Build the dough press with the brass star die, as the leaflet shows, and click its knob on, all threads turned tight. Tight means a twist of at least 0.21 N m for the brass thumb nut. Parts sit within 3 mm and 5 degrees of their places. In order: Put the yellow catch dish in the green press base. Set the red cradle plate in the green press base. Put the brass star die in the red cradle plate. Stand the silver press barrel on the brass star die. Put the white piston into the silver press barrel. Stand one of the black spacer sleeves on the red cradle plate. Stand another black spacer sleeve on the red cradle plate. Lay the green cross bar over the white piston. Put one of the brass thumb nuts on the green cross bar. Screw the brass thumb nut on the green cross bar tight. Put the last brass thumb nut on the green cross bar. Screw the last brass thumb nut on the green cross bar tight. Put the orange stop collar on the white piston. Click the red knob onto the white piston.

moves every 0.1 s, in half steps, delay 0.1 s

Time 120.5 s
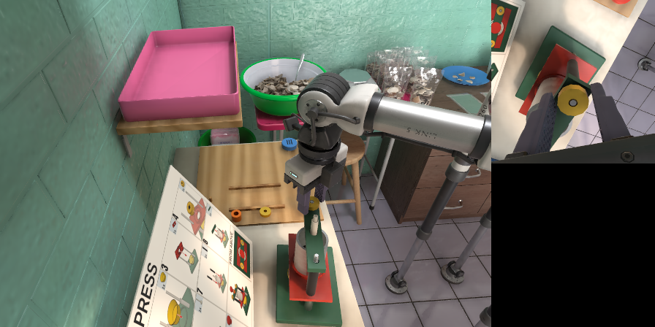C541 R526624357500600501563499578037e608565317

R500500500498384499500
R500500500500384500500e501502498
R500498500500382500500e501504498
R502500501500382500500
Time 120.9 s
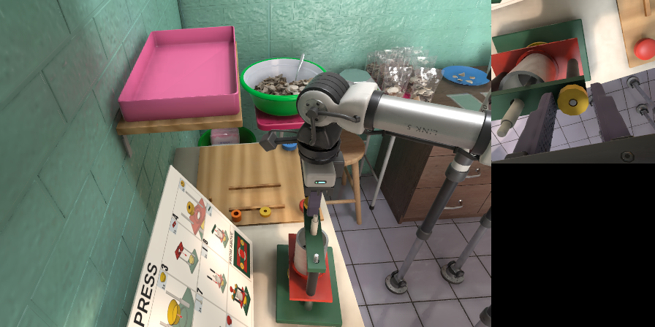C541 R526624357500600501484499599037e608565317

R500500500500384500500e498504499
R500500500498384499500e498504499
R500502500501384498500
R500500500501384498500e499498502
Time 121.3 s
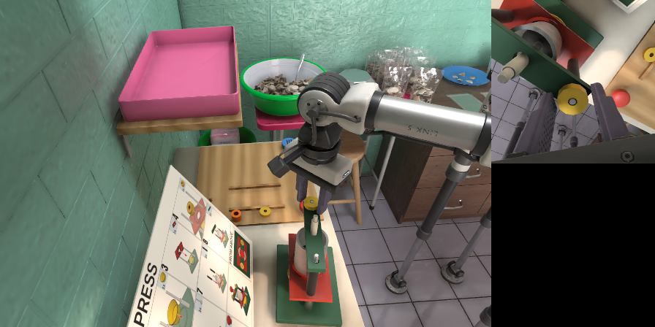C541 R526624358500600501416499554037e608564317

R500498500498384499500e498502499
R500500500498390499500e499506497
R500500500500420500500e497512497
R500500500500454500500
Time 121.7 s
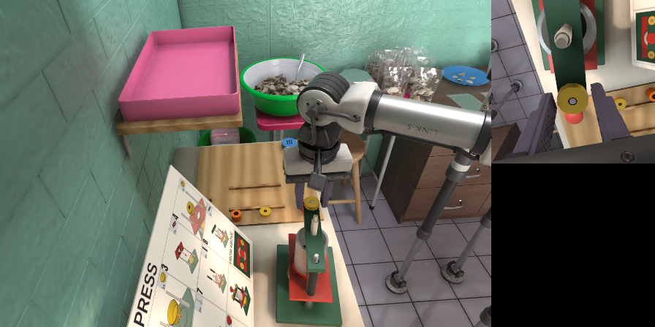C541 R526624357500600501401500484037e608566316

R500500500500482500500
R500500500
hold
R500500500500500500486
hold
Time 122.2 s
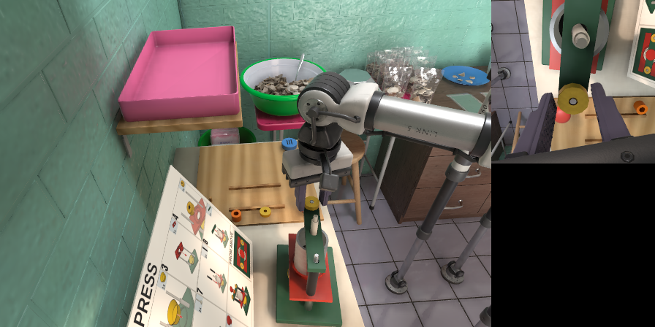C541 R526624357500600501403500476037e608566316

R500500500
hold
hold
hold
R500502500500500500493
R500502500500500500504
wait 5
R500502500500546500500
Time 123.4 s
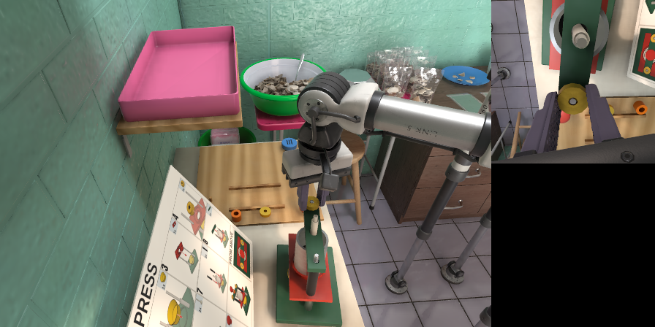C541 R526624357500600500403500476027e608566316

R500502500500592500500
R500502500500616500500e492534493
R500502500502618501500
R500502500502618501500
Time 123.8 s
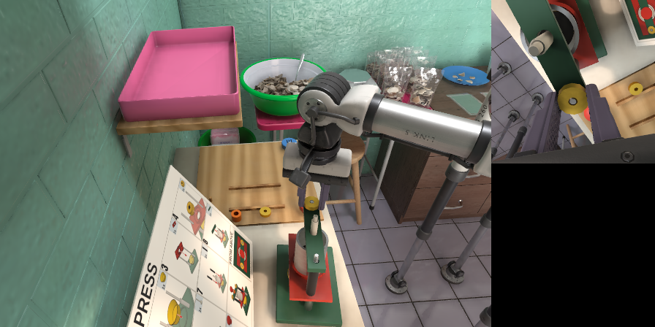C541 R527624357500600500412500547027e607571315

R500502500502616501500
R498500499502616501500
R498500499502616501500
R498500499501616503500
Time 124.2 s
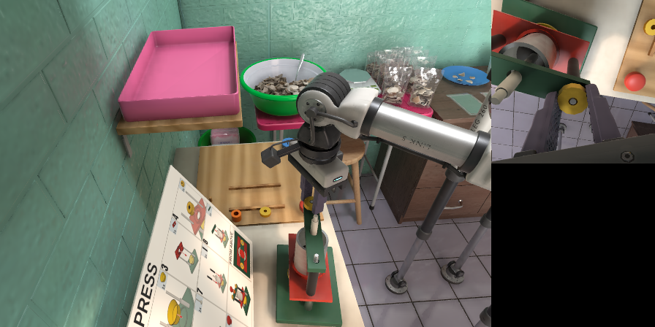C541 R527624357500600500475500597027e606576314

R497500501501616503500
R497500501502618501500
R499500502502618501500e498508499
R499502502502616501500e503498499
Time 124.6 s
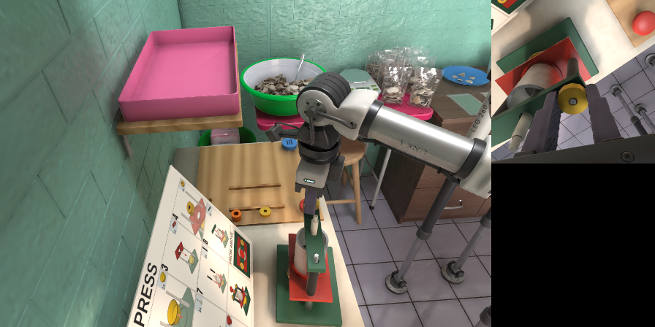C541 R527624357500600500556500583027e605579314

R499502502502616501500
R499502502502616501500
R499502502502616501500e501510498
R499500502502618501500e504486501
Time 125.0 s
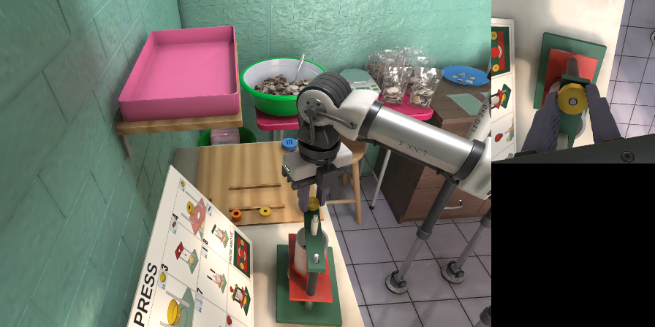C541 R527624357500600500599500515027e605580314

R499500502502618501500
R499500502502616501500
R499500502502616501500
R499500502502616501500e502490501
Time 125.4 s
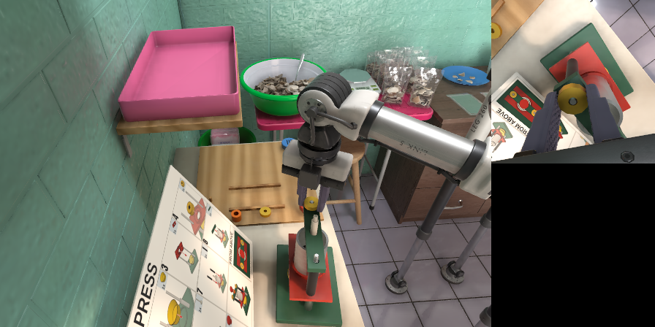C541 R526624357500600500577500437027e605581314

R499500502502616501500
R500500500502616501500
R500500500502612501500
R500500500500584500500
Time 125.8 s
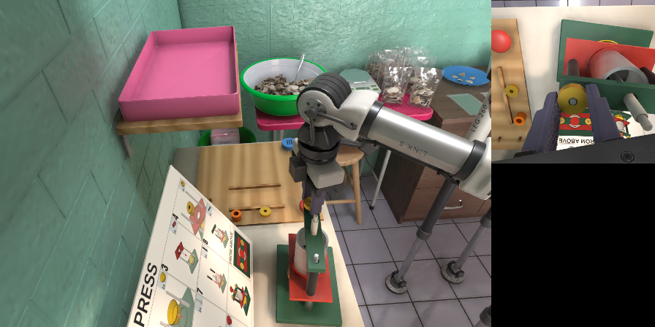C541 R526624357500600500506500400027e605581314

R500500500500550500510
R500500500502522501500
hold
R500500500500500500500
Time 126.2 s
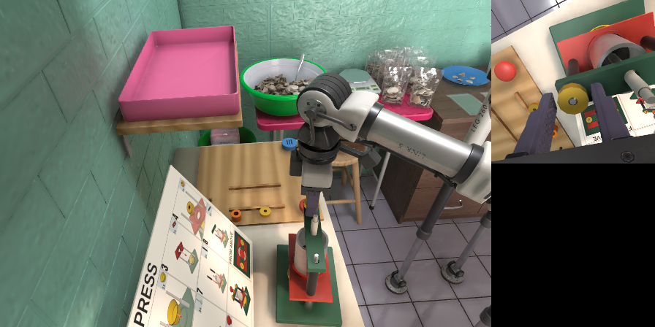C541 R526624357500600501483501401037e605582314

hold
hold
R500500500500452500500
R500500500500406500500
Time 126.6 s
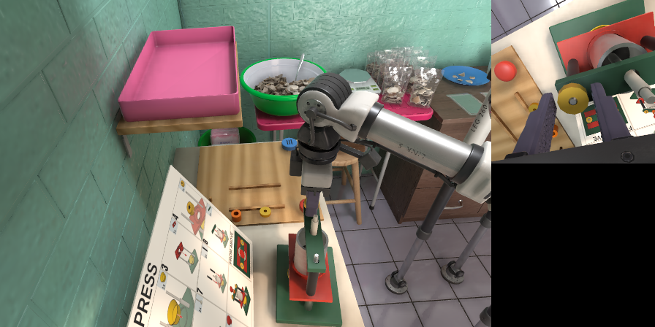C541 R526624357500600501495501400037e605582314

R500500500501386498500
R500500500501384498500
R500500500500384500500
R502500501500384500500
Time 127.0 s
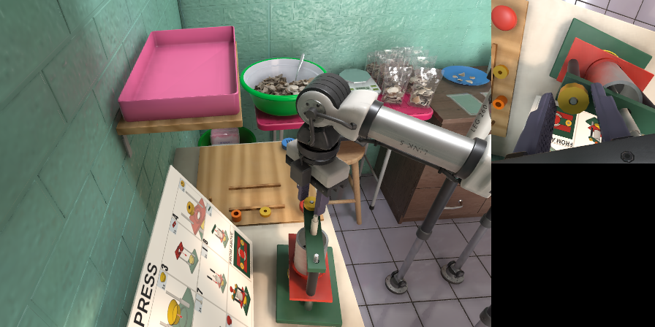C541 R526624357500600501570501429037e606577314

R502500501500384500500e507468505
R500500500500384500500
R500500500501384498500
R500500500501384498500
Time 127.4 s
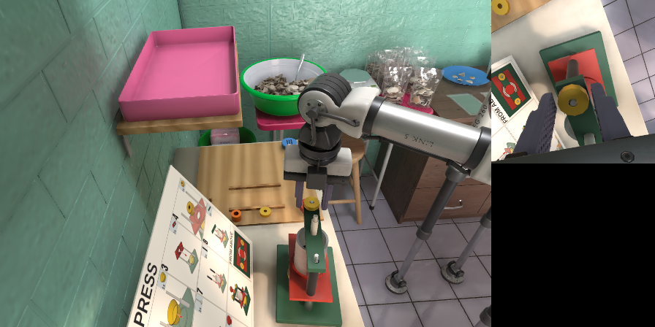C541 R527624357500600501600500504037e607571315

R500500500500384500500
R500500500498384499500
R500500500500382500500
R498500499500382500500e501490503
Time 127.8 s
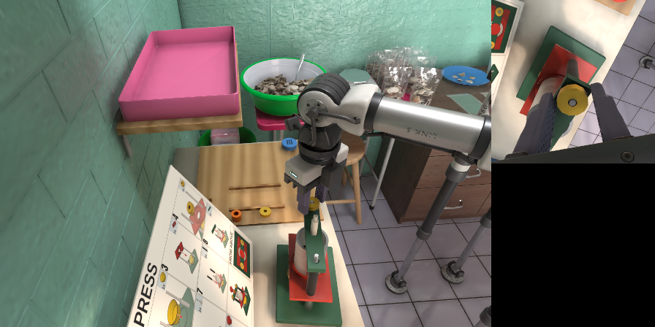C541 R526624357500600500564500577037e608565317

R500500500500384500500e501504498
R500500500501384498500
R500500500501384498500e500502500
R500498500498384499500e498504499
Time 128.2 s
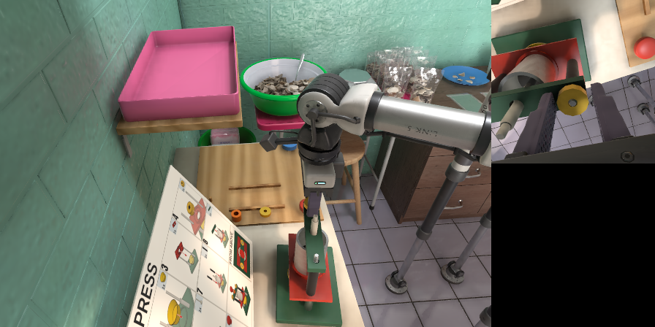C541 R526624357500600501486499599037e608565317

R500500500498384499500
R500500500500384500500e500498500
R500500500500384500500e501504498
R500502500500384500500e502496501
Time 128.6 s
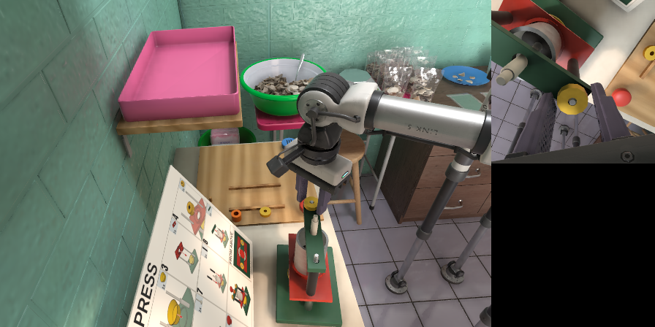C541 R526624357500600501417499556037e608565317

R500500500499384497500e500500500
R500498500499384497500
R500500500500384500500e502482507
R500500500500390500500
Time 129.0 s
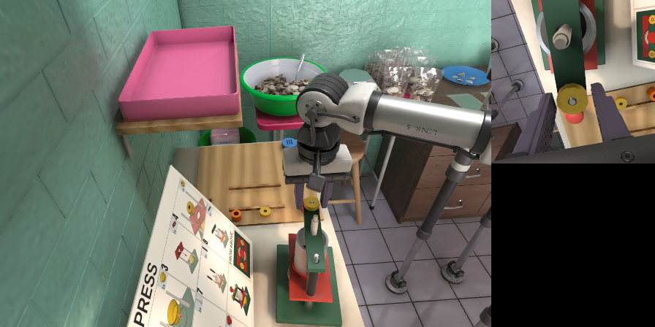C541 R526624357500600501403500476037e608562318

R502500501500422500500
R500500500500458500500
hold
hold
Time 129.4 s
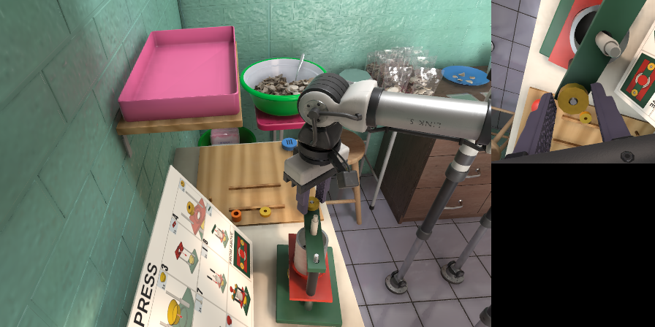C541 R526624357500600501419500442037e609559319

hold
R500500500500500500486
hold
hold
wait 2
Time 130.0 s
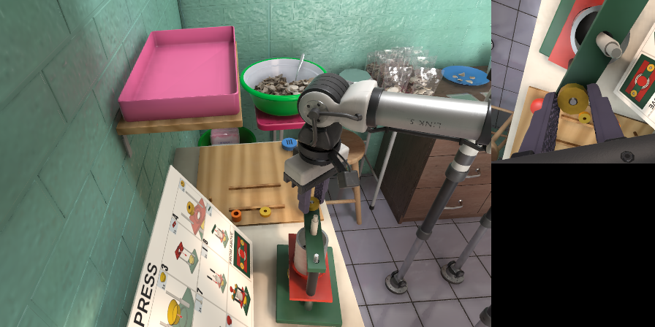C541 R526624357500600501419500442027e609559319

R500500500500500500493
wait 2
R500500500500546500500
R500500500500594500500
R500500500500616500500
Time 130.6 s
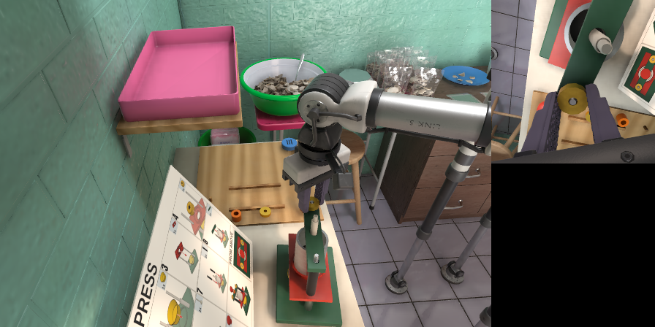C541 R526624357500600501404500470027e609562318

R500500500500616500500
R500500500500616500500e494538489
R500500500502616501500
R498500499502616501500
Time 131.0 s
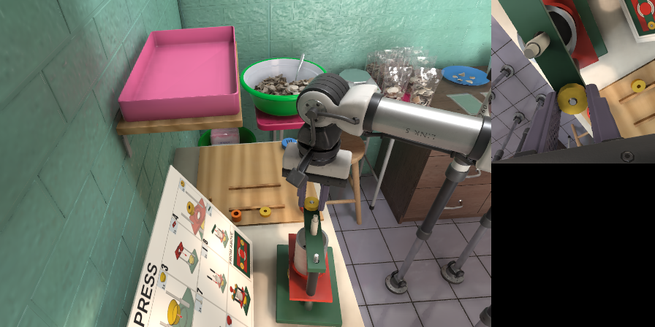C541 R527624357500600501414500551027e607569316

R498500499501616503500
R498500499501616503500
R498500499501616503500
R497500501502616501500
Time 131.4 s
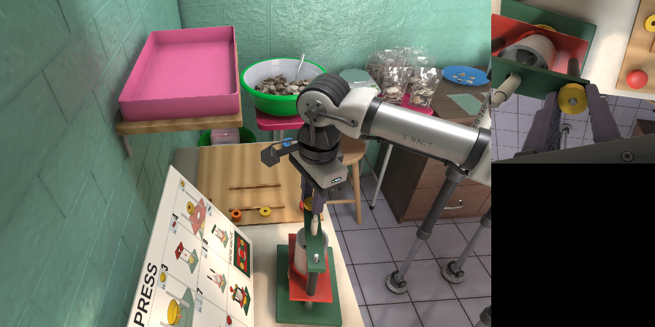C541 R527624357500600500480500598027e606574315

R497500501502618501500
R497500501502618501500
R497500501502616501500
R497500501504616501500
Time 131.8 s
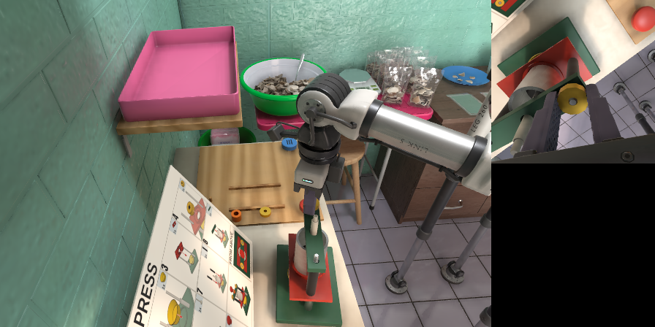C541 R527624357500600500559500581027e605579314

R499500502504616501500e501508498
R499500502502616501500e502492501
R499500502502616501500
R499500502502618501500
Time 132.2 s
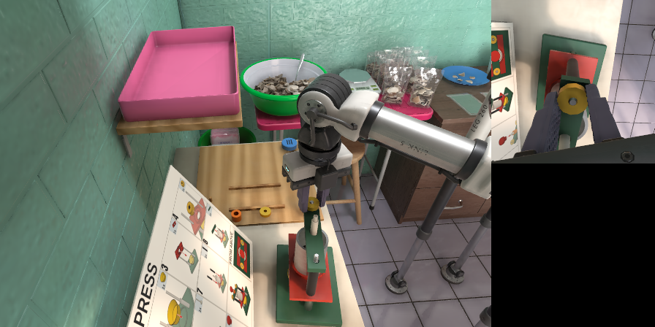C541 R527624357500600500599500511027e606579314

R499500502502618501500e498510499
R499500502502616501500e501484503
R499500502502614501500
R499500502502604501500
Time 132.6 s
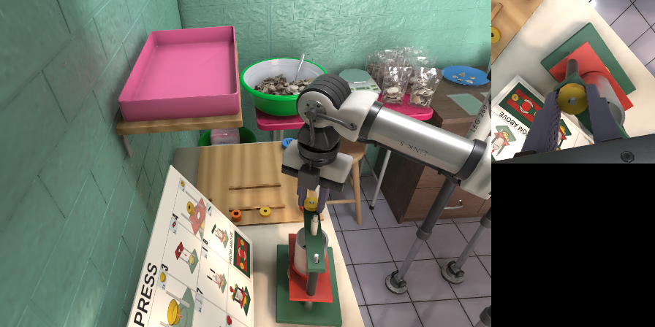C541 R526624357500600500575500434027e605579314

R499500502502586501500
R499500502500552500500
R500500500500522500500
R500500500500508500504
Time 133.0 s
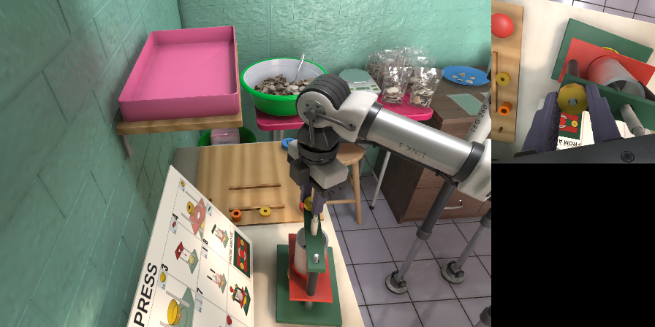C541 R526624357500600501544500410027e605581314

hold
hold
hold
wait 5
R500500500500502500515
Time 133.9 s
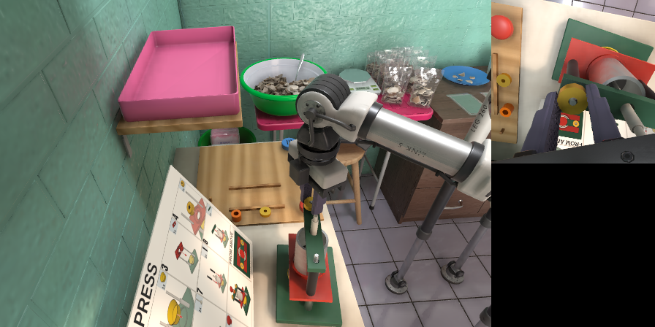C541 R526624357500600501543500410027e605581314

hold
hold
hold
R500500500500476500500
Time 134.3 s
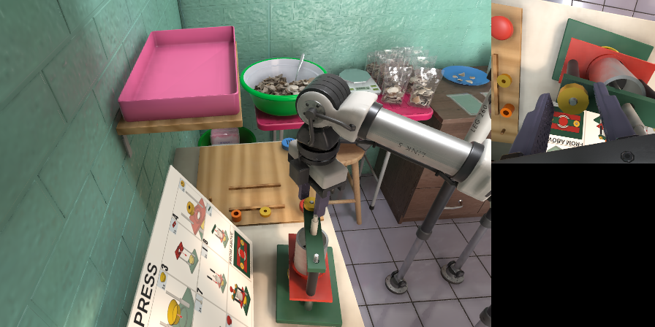C541 R526624357500600500542500409042e605581314

R500500500500432500500
R500500500500398500500
R502500501500386500500
R502500501500384500500
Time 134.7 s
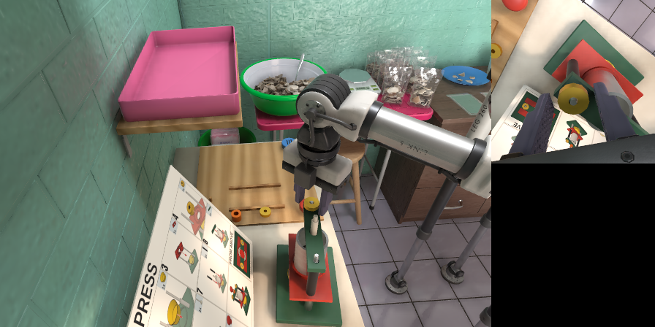C541 R526624357500600501587501451042e606578314

R500500500500384500500
R497500501500384500500
R500500500501382498500
R500500500500382500500
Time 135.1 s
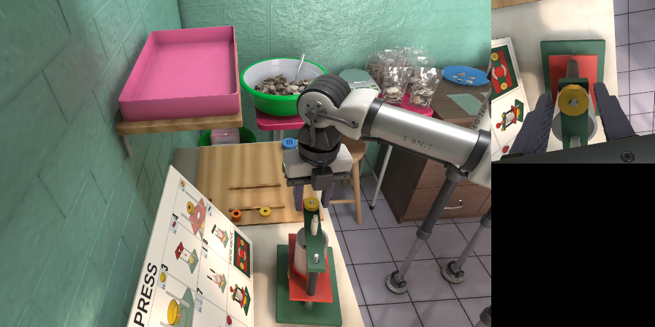C541 R526624357500600501595500532042e607573315

R500500500500384500500
R500500500500408500500
R500498500500446500500
R514496493499472502500
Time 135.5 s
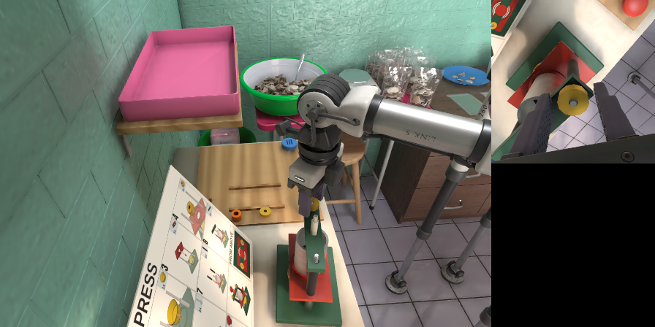C541 R526624357499600501557500583042e608568316

R537490476495476507500
R554488467493472512503
R553494474492468516500
R545504490490466515500
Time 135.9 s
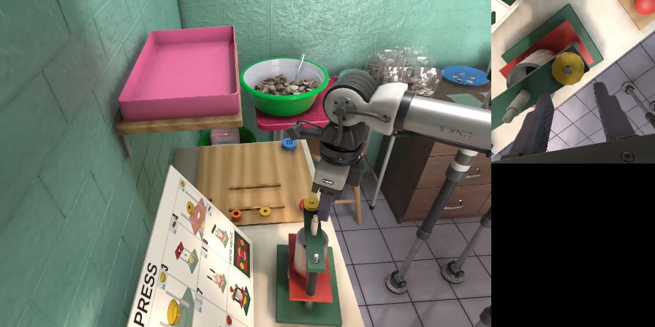C541 R535623352492600496539507592042e621564313

R536512501490464513500e539506489
R528516511492464514500e520524488
R521520517492464514500e509514493
R516524524492464516500
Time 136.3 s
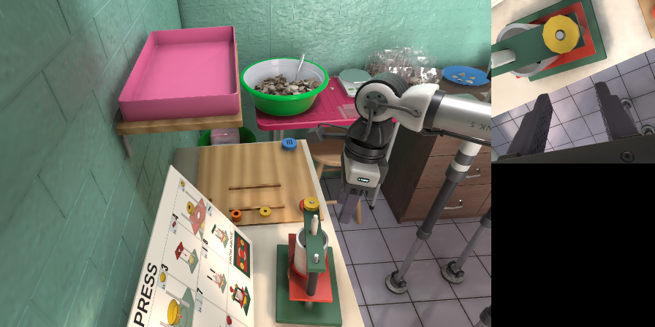C541 R542626354484598486513516598045e626566311

R512526529490464515500
R508528529490464515500e473502504
R502528529492466516500e459526501
R497530529492464516500e448524505
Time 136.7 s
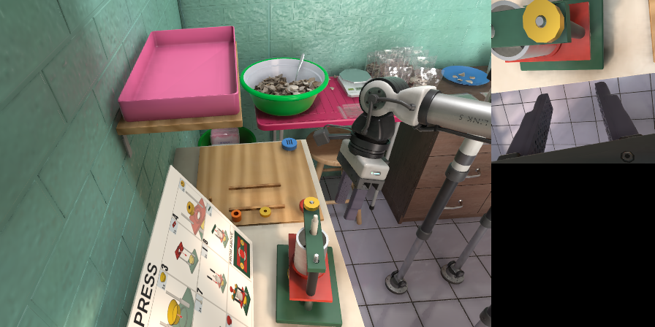C541 R544631360478594475485522596045e622566312

R490530530492464516500
R485530533492464516500
R478528534492464516500
R472526534492464516500
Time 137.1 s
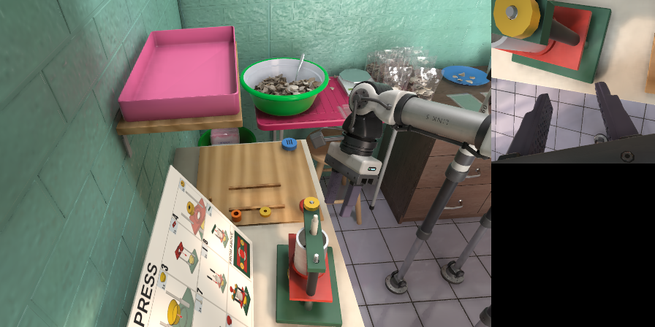C541 R541638367475590463459525588045e607567316

R465524534490464513500
R463524533490464513500
R463522535492466516500e419502554
R463522535492466516500e424500556
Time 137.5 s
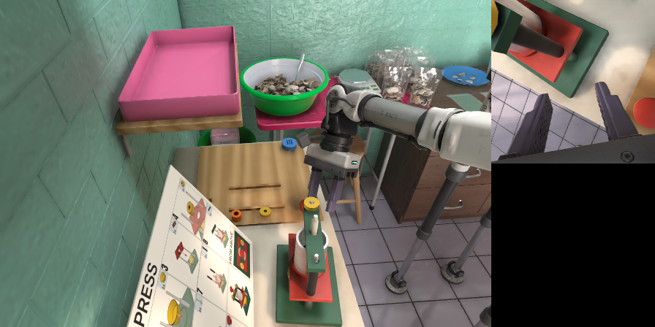C541 R533643374478584451435525572045e589568326

R461520534492464516500e425512559
R459520533492464516500
R459520533492464516500
R458518535492466516500e438502575
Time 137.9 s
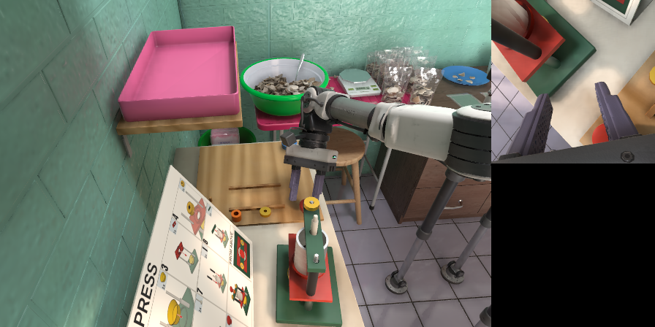C541 R525647381483579441416520551045e574572338

R458518535492466516500e443498579
R456516534490466515500e448502578
R458520535492464516500e452510578
R457520537492464516500e456504584
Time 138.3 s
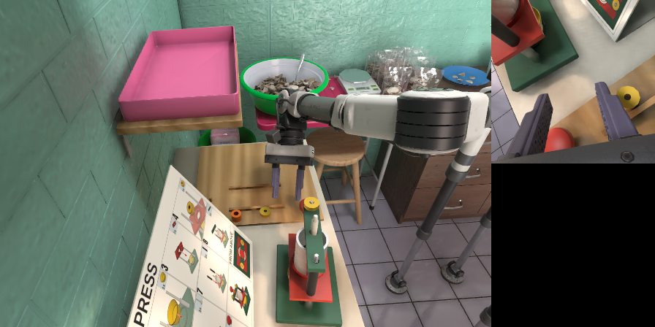C541 R516651388491573432405513527045e563572355

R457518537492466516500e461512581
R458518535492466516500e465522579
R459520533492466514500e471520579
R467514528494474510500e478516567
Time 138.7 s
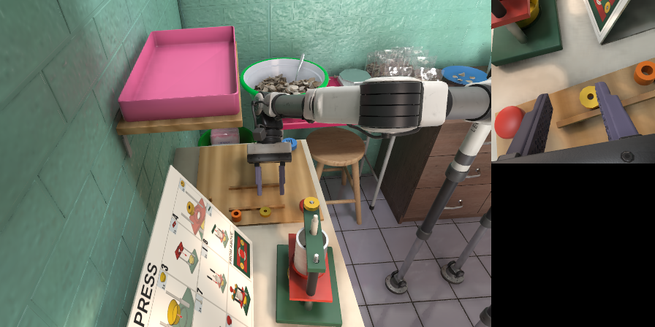C541 R507655395501568427400503501045e555576372

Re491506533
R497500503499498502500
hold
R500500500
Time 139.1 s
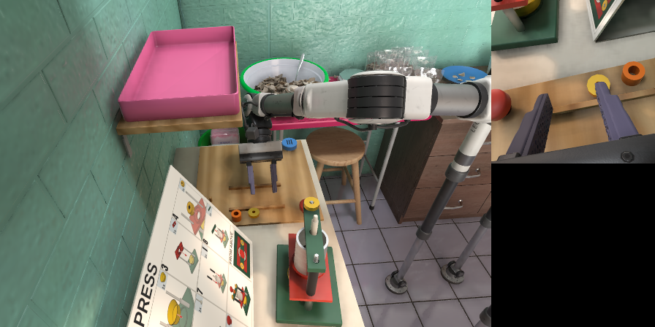C541 R505656397504567426400500496045e554577377

R492502499500500500494
R477502497
R467500496
R465500497
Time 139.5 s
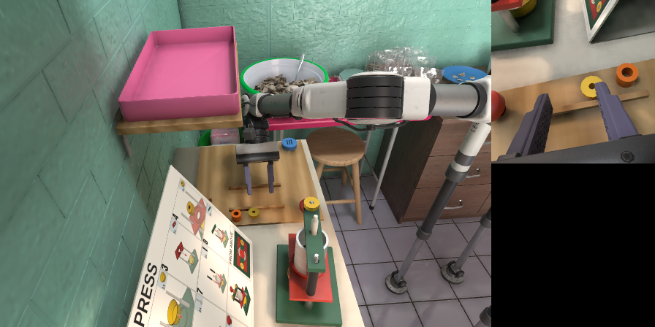C541 R501656397504567426400501495039e553578378

R474500496
R487500499
hold
R500500500
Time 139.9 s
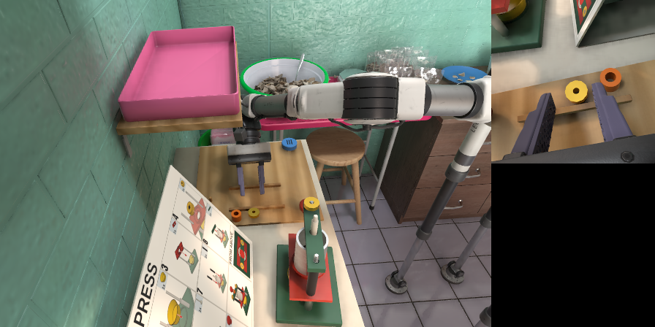C541 R498656396504567426400500496039e553579380

hold
R499512491
R501530481
R501544470
R502546468
